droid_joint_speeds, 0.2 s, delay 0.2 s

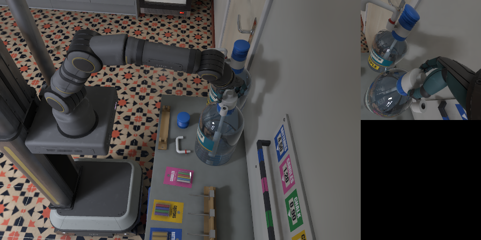R joints 24 25 20 72 15 55 -41, 588 -20 343, -1 0 -100, 89 46 -1, 53, tips 13 6 105, 20 71 105, 6 72 106. Torso joints 524. Base. Camera 407 -597 1010, 3 58 -81, 100 1 5

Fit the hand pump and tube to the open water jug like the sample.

[-0.09, -0.12, -0.08, -0.01, -0.09, -0.01, 0.33, 0.57, 0.000, 0.008, -0.005, -0.001, -0.005, -0.002, -0.001, -0.005, 0.000, 0.000, 0.000, 0.000, 0.00]
